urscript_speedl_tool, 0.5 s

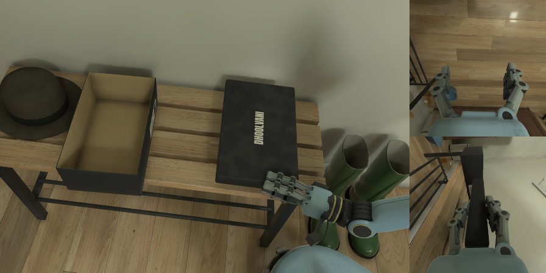R 204 774 385, -93 3 37, -3 -100 1, 34. L -59 691 -108, 6 100 -1, -10 0 -99, 104. Camera 866, 6 83 56, 100 -7 0

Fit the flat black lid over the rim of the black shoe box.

speedl(in_tool([-0.015, 0.037, 0.010, 0.00, 0.00, 0.00]), a=5) # right
rq_move(184) # right
speedl(in_tool([0.000, 0.000, 0.000, 0.00, 0.00, 0.00]), a=5) # left
rq_move(0) # left
